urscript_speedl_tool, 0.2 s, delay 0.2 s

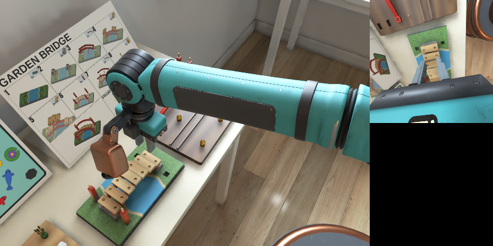R -102 644 442, -1 100 -1, 83 0 -56, 26. Camera 786, -1 79 62, 100 1 0

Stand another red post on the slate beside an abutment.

speedl(in_tool([0.226, -0.069, 0.001, -0.03, 0.02, -0.05]), a=5)
rq_move(195)
